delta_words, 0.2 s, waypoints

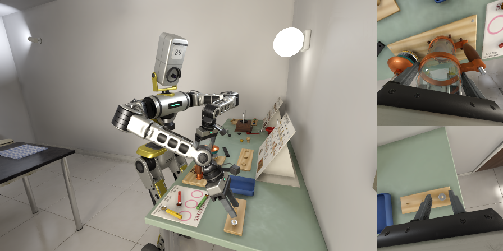R 132 437 533, 47 87 -18, -37 1 -93, 42. L 64 365 904, -16 96 21, -79 0 -62, 96. Base. Camera 1314, -1 26 97, 100 5 0

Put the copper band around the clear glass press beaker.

R right 0 L down 2 open 13 B500500500
